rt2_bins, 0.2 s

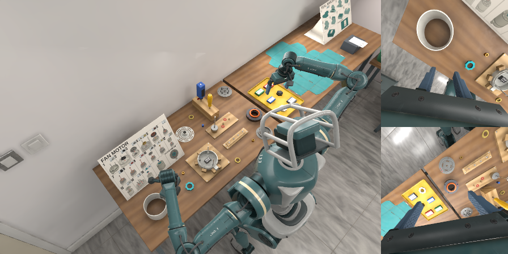R 351 -361 1106, 5 1 -100, 35 94 3, 110. L 320 414 960, 0 0 -100, 39 -92 0, 43. Base. Camera -100 600 2147, 46 -35 -82, -66 -75 -4

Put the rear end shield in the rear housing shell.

0 118 111 118 133 128 104 0 128 128 128 128 128 128 156 128 128 128
